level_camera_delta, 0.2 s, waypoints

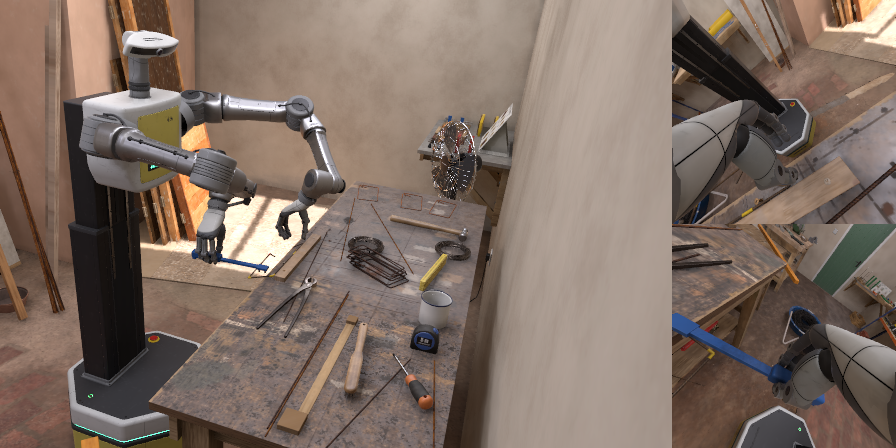R -304 834 1545, 8 100 3, -32 5 -95, 18, tips 16 34 133, 25 68 137, 7 69 138, -11 71 131. L -64 837 1763, 16 98 -6, 93 -18 -33, 43, tips 14 -21 134, 25 -80 136, 7 -81 135, -11 -81 131. Base. Camera 865, 4 41 91, 100 -9 0

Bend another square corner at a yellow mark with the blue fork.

R496482474499486500485t506520493i498484495m499489496r500497499 L500500500500500500501t500500500i500500500m500500500r500500500 B500500500
